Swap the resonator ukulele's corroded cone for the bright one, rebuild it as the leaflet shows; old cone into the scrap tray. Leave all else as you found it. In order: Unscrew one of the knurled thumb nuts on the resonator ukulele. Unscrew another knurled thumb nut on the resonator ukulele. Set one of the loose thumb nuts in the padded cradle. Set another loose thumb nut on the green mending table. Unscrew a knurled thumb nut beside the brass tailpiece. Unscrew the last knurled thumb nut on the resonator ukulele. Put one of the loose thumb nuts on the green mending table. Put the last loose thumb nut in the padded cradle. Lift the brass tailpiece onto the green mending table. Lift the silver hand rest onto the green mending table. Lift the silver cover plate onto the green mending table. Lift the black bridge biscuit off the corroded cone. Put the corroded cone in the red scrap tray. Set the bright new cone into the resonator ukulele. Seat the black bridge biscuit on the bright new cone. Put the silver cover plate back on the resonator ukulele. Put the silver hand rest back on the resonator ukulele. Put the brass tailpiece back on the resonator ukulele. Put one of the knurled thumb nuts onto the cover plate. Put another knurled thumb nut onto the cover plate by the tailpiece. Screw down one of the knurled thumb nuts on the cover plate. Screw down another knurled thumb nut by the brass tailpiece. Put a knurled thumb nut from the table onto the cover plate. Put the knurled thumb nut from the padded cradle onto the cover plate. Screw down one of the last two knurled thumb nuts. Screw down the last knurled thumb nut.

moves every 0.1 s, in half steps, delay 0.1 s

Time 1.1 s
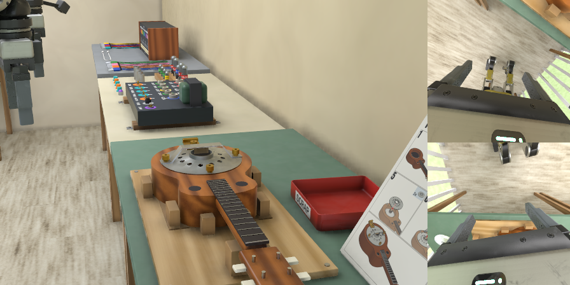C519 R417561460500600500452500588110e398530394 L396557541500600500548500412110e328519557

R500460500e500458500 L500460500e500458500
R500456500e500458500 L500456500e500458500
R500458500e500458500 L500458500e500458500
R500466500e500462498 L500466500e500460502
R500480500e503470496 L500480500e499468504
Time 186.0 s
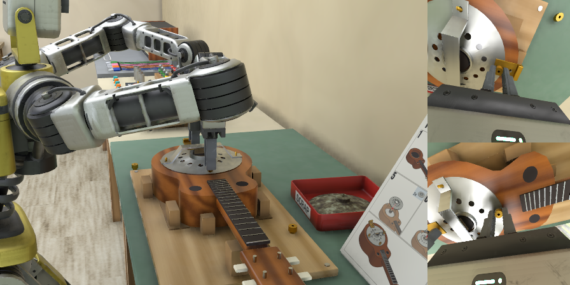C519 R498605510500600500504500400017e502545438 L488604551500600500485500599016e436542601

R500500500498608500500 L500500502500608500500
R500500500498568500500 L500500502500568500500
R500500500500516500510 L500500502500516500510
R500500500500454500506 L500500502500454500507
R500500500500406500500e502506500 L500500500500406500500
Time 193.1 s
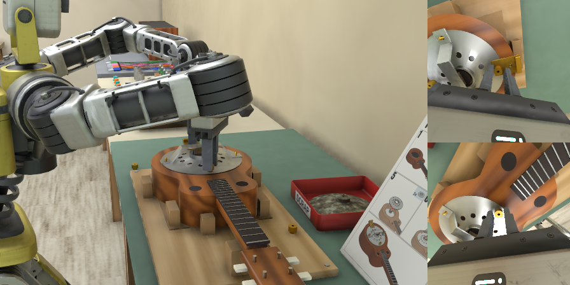C519 R498605510499600500478500402023e502544438 L488604551500600500512500599023e436544601

R500500500500384500500 L500500500500384500500
R500500500500382500500 L500500500500384500500e496474491
R500502500500382500500 L500500500500382500500
R500500500500392500500 L500498500500390500500
R500500500500434500500 L500500500500432500500
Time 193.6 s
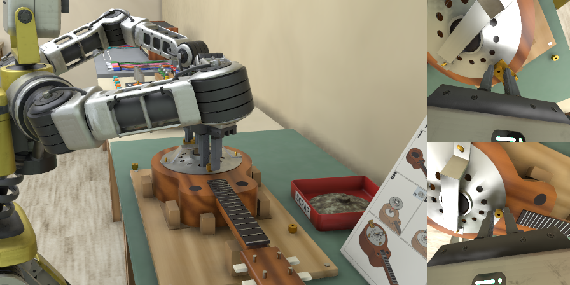C519 R498605510500600500577500436023e503547439 L488604551500600500417500555023e435538599

R500500500500484500477 L500500500500486500477
R500500500500546500500 L500500500500546500500
R500500500500594500500e496486497 L500500500500594500500
R500500500500614500500 L500500500500614500500
R500500500500616498500 L500500500500616500500
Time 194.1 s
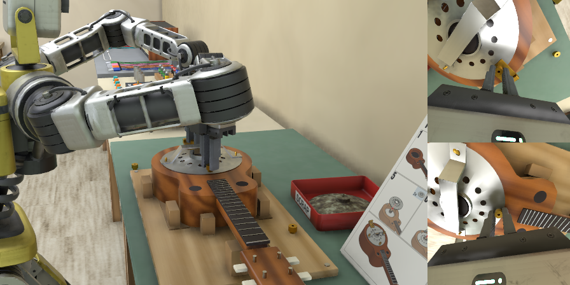C519 R498605510500600500557500418017e503547439 L488604551500600500435500576016e435539600

R500500500500616498500 L500500500500616500500
R500500500500618500500e496486499 L500500500500618500500
R500500500500618500500 L500500500500618500500
R500500500500608500500 L500500502500608500500
R500500500500568500500 L500500502500568500500
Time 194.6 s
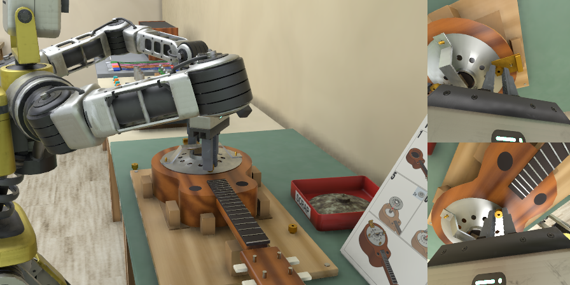C519 R498605510500600500461500408017e502544439 L488604551500600500529500596016e436545601

R500500500500516500510 L500500502500516500510
R500500500500454500506 L500500502500454500507
R500500500500406500500e502504500 L500500500500406500500e497480493
R500500500500386500500 L500500498500386500500
R500500500500384500500 L500500498500382500500
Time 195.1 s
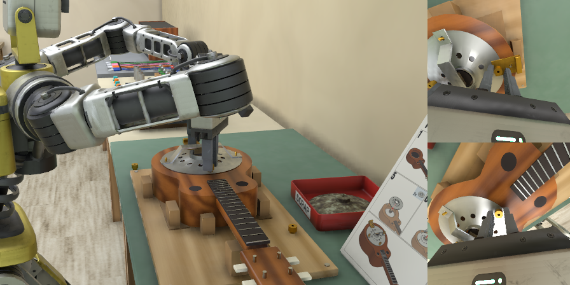C519 R498605510500600500478500402023e502544439 L488604551500600500512500599023e436544601

R500500500500384500500 L500500500500382500500
R500500500500382500500e502508498 L500500500500384500500
R500500500500382500500 L498500500500384500500
R500500500500392500500 L500500500500392500500
R502500500500434500500 L500500500500432500500
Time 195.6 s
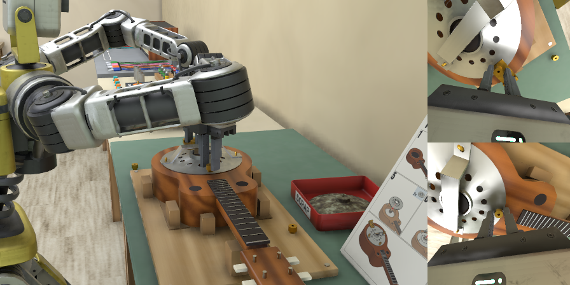C519 R498605510500600500570500429023e503547439 L488604551500600500423500564023e435539600

R500500500500476500500 L500500500500476500500
hold
hold
hold
R500500500500550500477e496488497 L500500500500550500477
R500500500500600500500 L500500500500598500500
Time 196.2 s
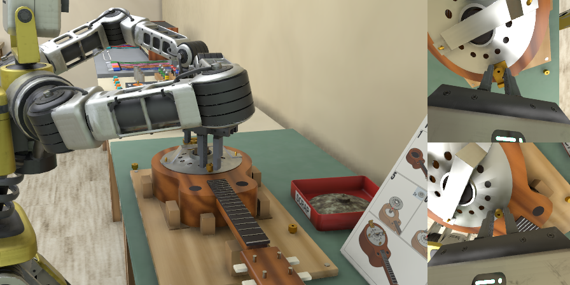C519 R498605510500600500588500453023e503548439 L488604551500600500407500538023e435538599

R500500500500616500500 L500500500500616500500e503516505
R500500500500616500500 L500500500500618500500
R500500500500616500500 L500500500500616500500
R500500500500618500500e498488502 L500500500500616500500
R500500500500618500500 L500500500500618500500
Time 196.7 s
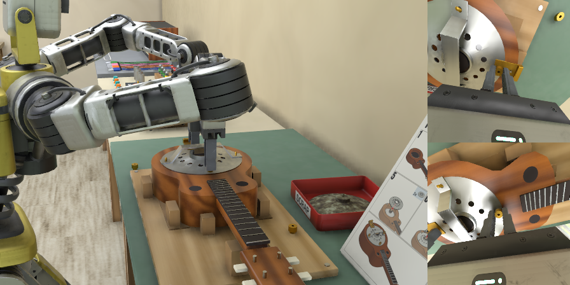C519 R498605510500600500516500401017e502546439 L488604551500600500474500597016e436543601

R500500500500608500500 L500500500500610500500
R500500500500568500500 L500500500500568500500
R500500500500516500510 L500500500500514500510
R500500500500454500506e500500500 L500500500500454500507
R500500500500406500500 L500500500500406500500
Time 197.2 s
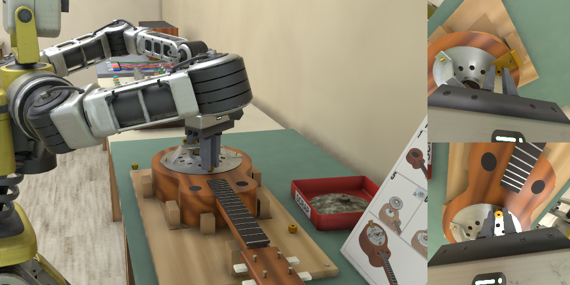C519 R498605510500600500437500422027e502544439 L488604551500600500554500584018e436546602

R500500500500386500500 L500500500500386500500
R502500500500384500500 L500500500500384500500e495478495
R500500500500384500500e500504498 L500500500500384500500
R500500500500382500500 L500498500500384500500
R500500500500382500500 L500500500500382500500
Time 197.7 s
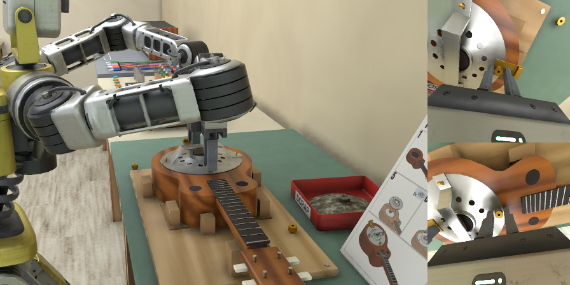C519 R498605510500600500532500405023e502546439 L488604551500600500458500591023e435541600

R500500500500392500500 L500500500500390500500
R500500500500432500500 L500500500500432500500
R500500500500484500477 L500500500500486500477
R500500500500546500500e498492500 L500500500500546502500
R500500500500594500500 L500500500500594500500
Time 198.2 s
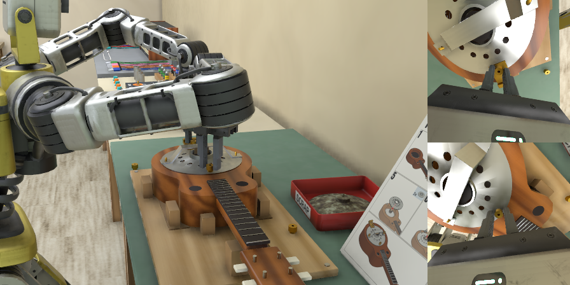C519 R498605510500600500588500452023e503548439 L488604551500600500408500538019e435538599

R500500500500614500500 L500500500500614500500
R500500500500618500500e496486497 L500500500500616500500
R500500500500618500500 L500500500500616500500
R500500500500616500500 L500500500500618500500e501512504
R500500500500616500500 L500500500500618500500
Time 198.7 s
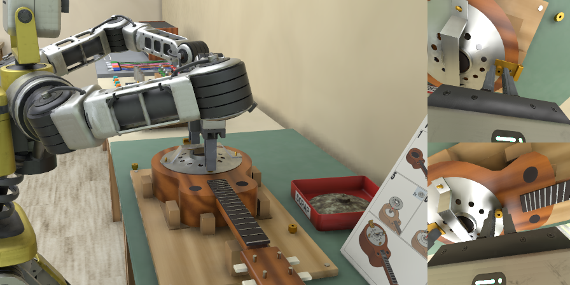C519 R498605510500600500504500400017e502545439 L488604551500600500485500599016e436543601

R500500500500610500500 L500500500500608500500
R500500500500568500500 L500500502500568500500
R500500500500516500510 L500500502500516500510
R500500500500454500506e500500500 L500500502500454500507
R500500500500406500500 L500500500500406500500
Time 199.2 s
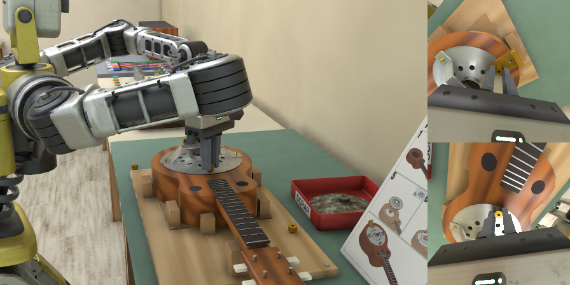C519 R498605510500600500436500423017e502544439 L488604551500600500556500583017e436546602

R500500500500386500500 L500500500500386500500
R500500500500384500500e502508500 L500500498500384500500
R500500500500384500500 L500500500500384500500
R500500500500382500500 L500500500500382500500e495474493
R500500500500382500500 L500500500500382500500
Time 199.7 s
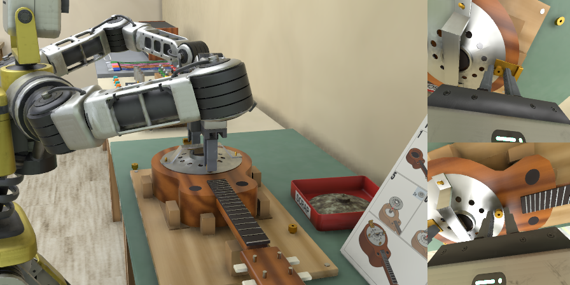C519 R498605510500600500532500405023e502546439 L488604551500600500458500591023e436542601

R500500500500392500500 L500500500500392500500
R500500500500432500500 L500500500500432500500
R500500500500484500477 L500500500500484500477
R500500500500546500500e496488497 L500500500500546500500
R500500500500594500500 L500500500500594500500
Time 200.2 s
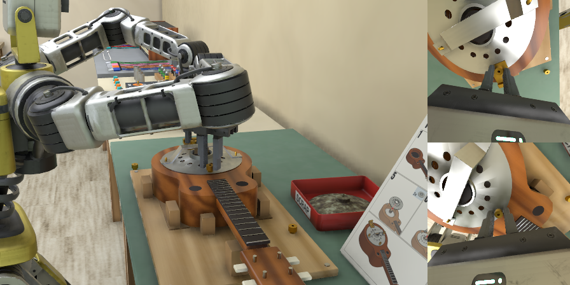C519 R498605510500600500587500451017e503549439 L488604551500600500408500540017e435538599

R500500500500614500500 L500500500500614500500
R500500500500618500500 L500500500500618500500
R500500500500618500500 L500500500500618500500
R500500500500616500500e496486499 L500500500500616500500
R500500500500616500500 L500500500500616500500
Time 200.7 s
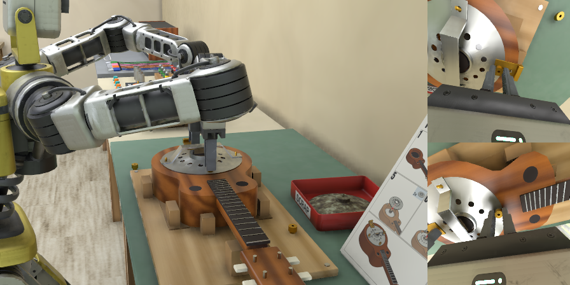C519 R498605510500600500504500400016e502546439 L488604551500600500485500599016e436543601

R500500500500610500500 L500500502500608500500
R500500500500568500500 L500500502500568500500
R500500500500516500510 L500500502500516500510e498494500
R500500500500454500507 L500500502500454500506
R500500500500406500500e502504500 L500500502500406500500
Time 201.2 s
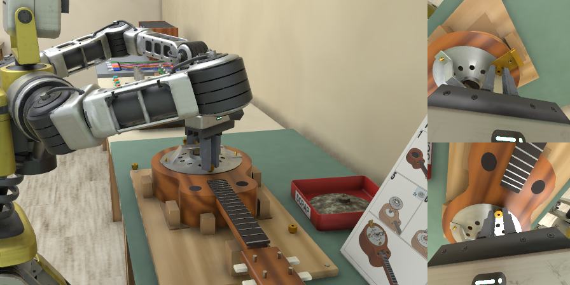C519 R498605510500600500437500422026e502544439 L488604551500600500555500584016e436546602

R500500500500386500500 L500500500500386500500
R500500500500384500500 L498500498500384500500
R500502500500384500500 L500500500500382500500
R500500500500382500500e501504496 L500498500500382500500
R500500500500382500500 L500500500500384500500
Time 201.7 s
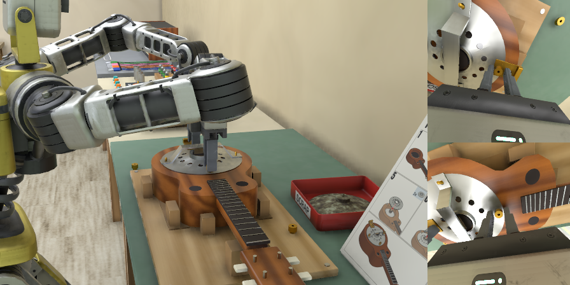C519 R498605510500600500532500405023e503547439 L488604551500600500458500591022e435542601

R500500500500392500500 L500500500500392500500
R500500500500432500500 L500500500500432500500
R500500500500484500477 L500500500500484500477
R500500500500546500500 L500500500500546500500
R500500500500594500500e498492500 L500500500500594500500
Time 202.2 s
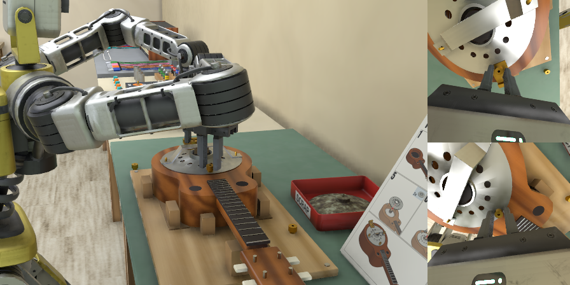C519 R498605510500600500587500451016e503548439 L488604551500600500408500540017e435538599

R500500500500614500500 L500500500500614500500
R500500500500618500500e496486499 L500500500500616500500e503514505
R500500500500618500500 L500500500500616500500
R500500500500616500500 L500500500500618500500
R500500500500616500500 L500500500500618500500
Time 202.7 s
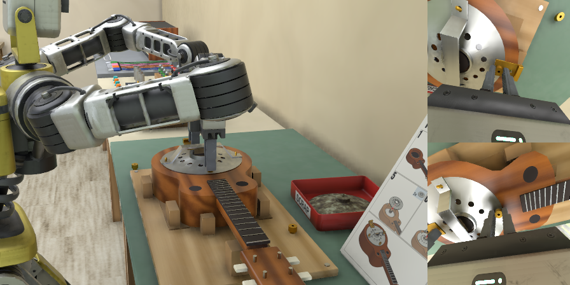C519 R498605510500600500515500401016e502545439 L488604551500600500474500597017e436543601

R500500500500608500500e496486501 L500500502500608500500
R500500500500568500500 L500500502500568500500
R500500500500516500510 L500500502500516500510
R500500500500454500507 L500500502500454500506
R500500500500406500500 L500500502500406500500
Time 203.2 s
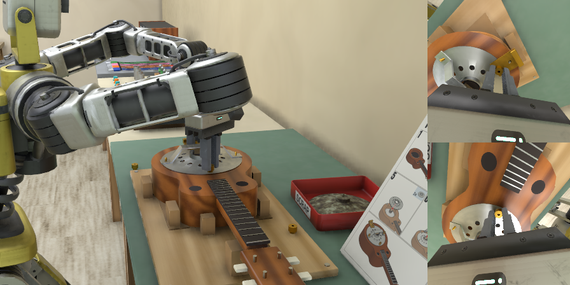C519 R498605510500600500437500422024e502543439 L488604551500600500555500584017e436546602

R500500500500388500500 L500500500500386500500e497478493
R500500500500384500500 L500500498500382500500
R500500500500382500500e502506498 L500500498500382500500
R502500500500382500500 L500500500500384500500
R500500500502384500500 L500500500500384500500
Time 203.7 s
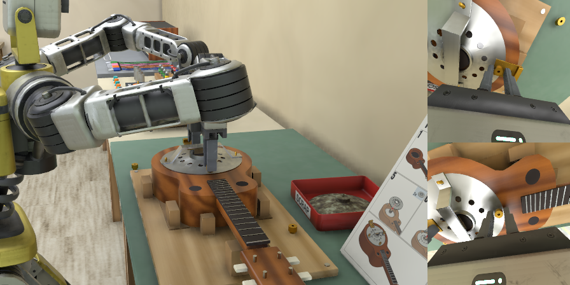C519 R498605510500600500533500405023e502546439 L488604551500600500458500591023e435541601

R500500500502392500500 L500500500500392500500
R500500500500432500500 L500500500500432502500
R500500500500476500500e498492502 L500500500500476500500
L500500500500496500500
hold
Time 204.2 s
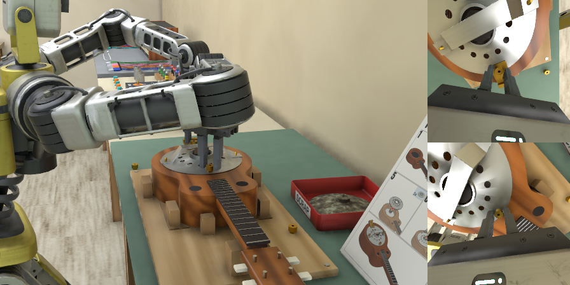C519 R498605510500600500588500453023e503548438 L488604551500600500407500538023e435538599

hold
hold
R500500500500550500477 L500500500500550500477
R500500500500598500500 L500500500500600500500
R500500500498614500500 L500502500500616500500
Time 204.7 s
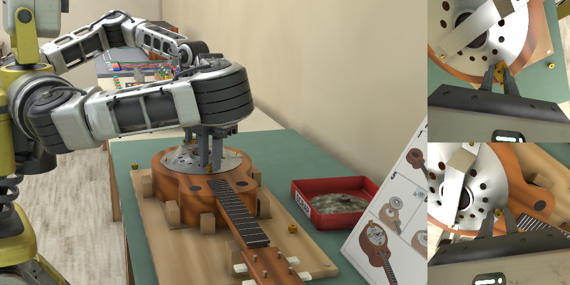C519 R498605510500600500573501432016e503547438 L488604551500600500420500560017e435539600

R500500500498618500500 L500500500500616500500e501514506
R500500500500618500500 L500500500500616500500
R500500500500616500500e496486501 L500500500500616500500
R500500500500618500500 L500500500500618500500
R500500500500610500500 L500500502498610500500
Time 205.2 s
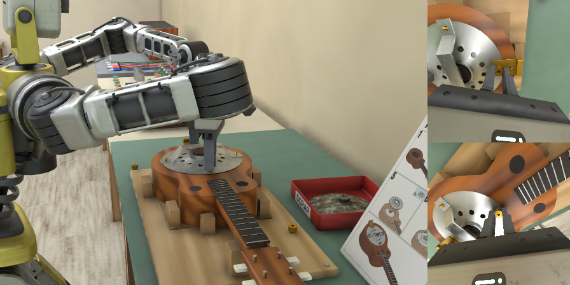C519 R498605510500600500483500401016e502545438 L488604551500600500507500600017e436544601

R500500500500568500500 L500500502500568500500
R500500500498516500510 L500500502500516500510
R500500500500454500507 L500500502500454500506
R500500500500406500500e502504500 L500500500500406500500
R500500498500386500500 L500500498500386500500
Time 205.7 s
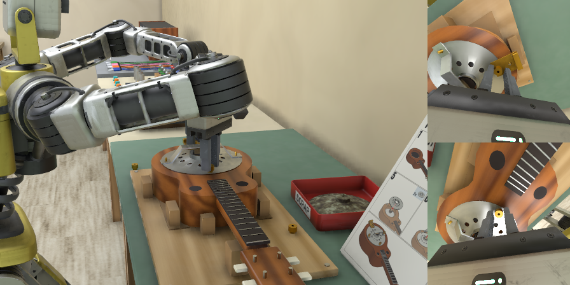C519 R498605511500600500457500410023e502545439 L488604552500600500533500594023e436546602

R500500500500382500500 L500500500500382500500e497478493
R500502500500384500500 L500500500500382500500
R500500500500384500500 L500500500500384500500
R500500500500382500500e502508500 L500500500500384500500
R502500500500390500500 L500500500500392500500
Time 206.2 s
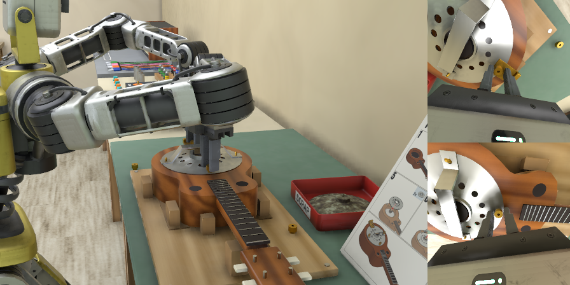C519 R498605510500600500562500421023e503548438 L488604551500600500430500572023e435541600

R500500500500432500500 L500500500500432502500
R500500500500486500477 L500500500500484500477
R500500500500546500500 L500500500500546500500
R500500500500594500500e496486497 L500500500500594500500
R500500500500614500500 L500500500500614500500
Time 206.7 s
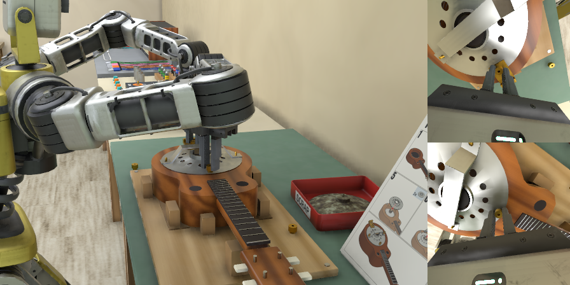C519 R498605510500600500573500432016e503548439 L488604551500600500420500560016e435539600

R500500500500616500500 L498500500500616500500
R500500500500618500500 L498500500500616500500e501512504
R500500500500618500500 L498500500500618500500
R500500500500616500500e496486501 L498500502500618500500
R500500500500608500500 L498500502500608500500
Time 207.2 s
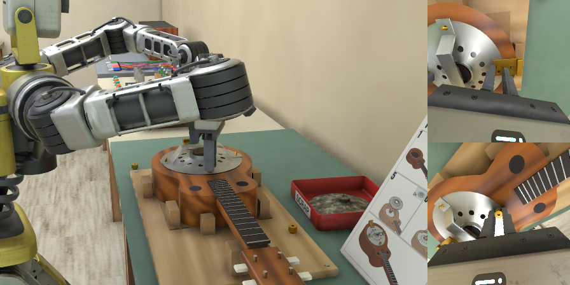C519 R498605510500600500472500404016e502546438 L488604551500600500518500598016e436544601

R500500500500568500500 L498500502500568500500
R500500500500516500510 L500500502500516502510
R500500500500454500507 L500500502500454502507
R500500500500406500500 L500500502502406500500
R500500500500388500500e502506500 L500500500502386500500
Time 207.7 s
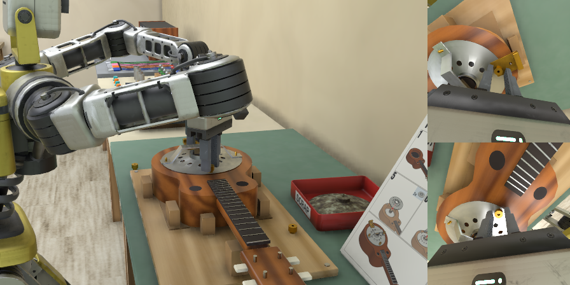C519 R498605511500600500457500410023e502544438 L488604551500600500533500594023e436546602

R500500500500384500500 L500500500500384500500
R500500500500382500500 L500500500500384500500e495476495
R500500500500382500500 L500500500500382500500
R500500500500384500500 L500500498500382500500
R500500500500392500500e502508500 L498500500500392500500
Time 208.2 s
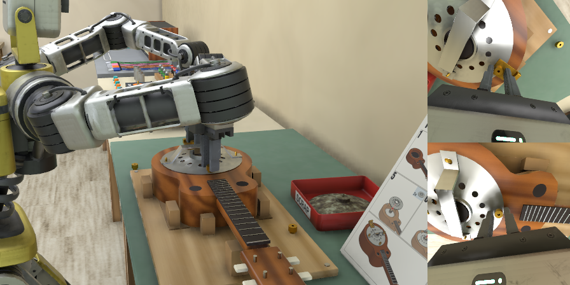C519 R498605510500600500562500421023e503547439 L488604551500600500430500572023e435541600

R500500500500432500500 L500500500500432500500
R500500500500484500477 L500500500500484500477
R500500500500546500500 L500500500500546500500
R500500500500594500500 L500500500500594500500
R500500500500614500500e496486499 L500500500500614500500
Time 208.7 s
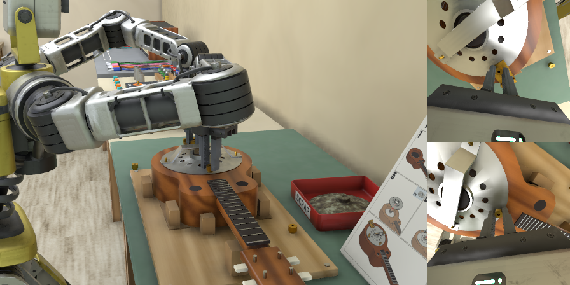C519 R498605510500600500573500432017e503548439 L488604551500600500420500560016e435539600

R500500500500616500500 L500500500500616500500
R500500500500616500500 L500500500500618500500
R500500500500618500500 L500500500500618500500
R500500500500618500500e496486501 L500500502500616500500
R500500500500610500500 L500500502500608500500
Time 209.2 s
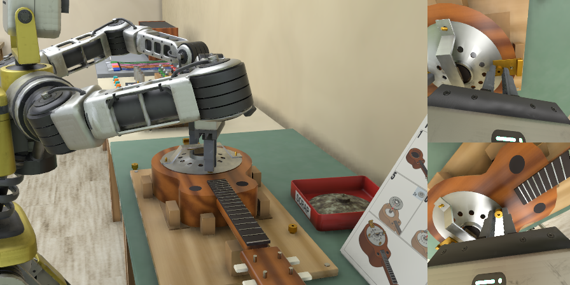C519 R498605510499600500483500402017e502546439 L488604551500600500507500600016e436545601

R500500500500568500500 L500500502500568500500
R500500500498524500500 L500500502500524500500
hold
hold
R500500500500500500510 L500500502500502500510
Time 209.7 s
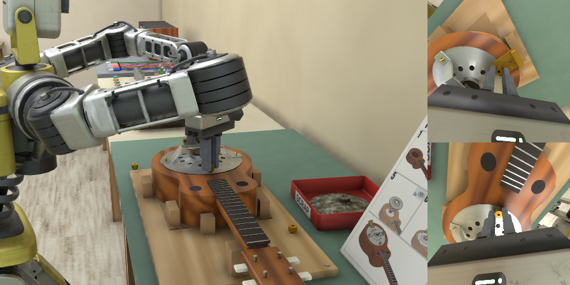C519 R498605510500600500436500423016e502544439 L488604551500600500556500583016e436547602

R500500500500500500507 L500500502500500500507
hold
hold
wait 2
R500500500500462500500 L500500500500462500500e498488498
R500500500500422500500 L500500500500422500500
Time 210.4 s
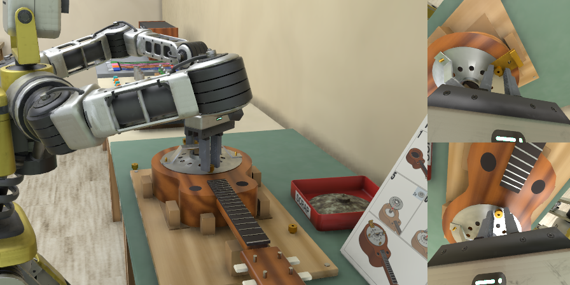C519 R498605510500600500436500423023e502544439 L488604551500600500556500583023e436547602

R500500500500410500500 L500500498500410500500
R500500500500410500500 L500500500500410500500
R500500500500408500500e500504498 L500498500500408500500
R500500500500414500500 L500500500500414500500
R500500500500448500500 L500500500500448500500
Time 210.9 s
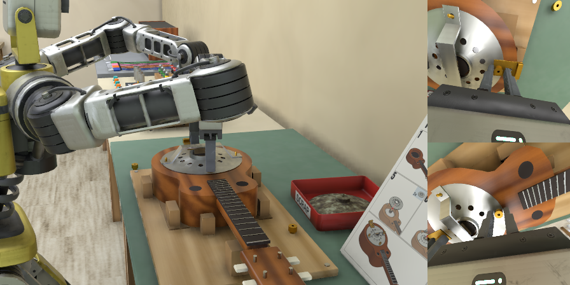C519 R498606510500600500511500401023e502546439 L488604551500600500479500598023e436543601

R500500500500482500500 L500500500500482500500
hold
hold
R500500500500500500477 L500500500500502500477
hold
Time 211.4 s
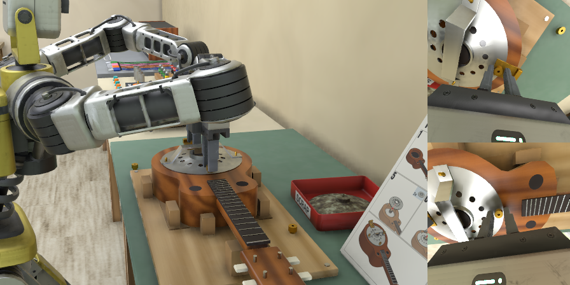C519 R498605510500600500534500406023e502547439 L488604551500600500456500590023e436543601

hold
hold
R500500500500506500500 L500500500500504500500
R500500500500530500500 L500500500500528500500
R500500500500556500500 L500500500500556500500
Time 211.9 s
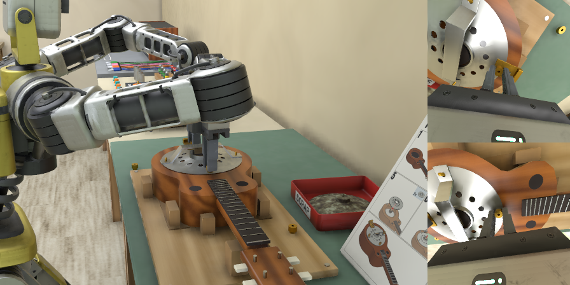C519 R498605510500600500533500406017e502547439 L488604551500600500458500591017e436543601

R500500500500566500500 L500500500500568500500
R500500500500568500500e498490500 L500500500500568500500
R500500500500570500500 L500500500500570500500
R500500500500570500500 L500500500500570500500
R500500500500572500500 L500500502500570500500
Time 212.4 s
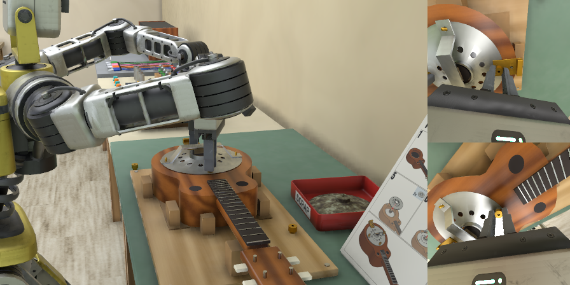C519 R498605510500600500475500403016e502545439 L488604551500600500515500599016e436545601

R500500500500568500500 L498500500500566500500
R500500500500542500500 L498500500500542500500
L500500498500516500500
R502500500500504500500 L500500498
R502500500500502500510 L500500498498502500510
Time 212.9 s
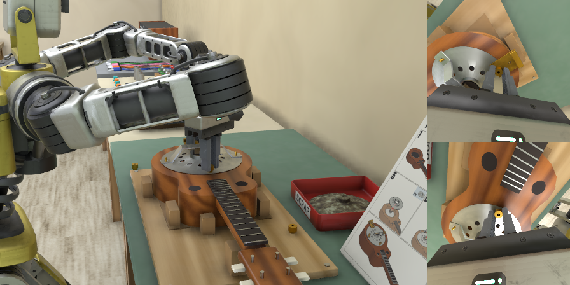C519 R498605510500600500436500423017e502544439 L488604552500600501555500583017e436547602

R502500500500502500508 L500500498498502500508
R500500500500500500500
hold
hold
hold
